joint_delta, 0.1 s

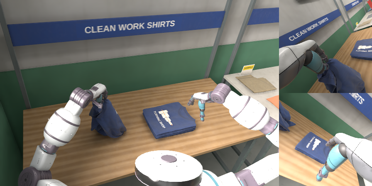R joints 44 102 19 122 93 -76 37, 589 -429 314, 0 0 -100, 100 0 0, 119, tips 21 -14 152, 30 130 154, 6 130 155. L joints 110 42 -38 108 69 -73 17, 798 105 352, 32 -26 -91, -71 56 -42, 1, tips 22 -46 153, 32 -68 155, 7 -68 154. Torso joints 281. Base. Camera -255 331 1262, 72 -31 -62, -34 -94 8

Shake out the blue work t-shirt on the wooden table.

L500500500500500500500499t503472488i497520491m500509496 B500500500
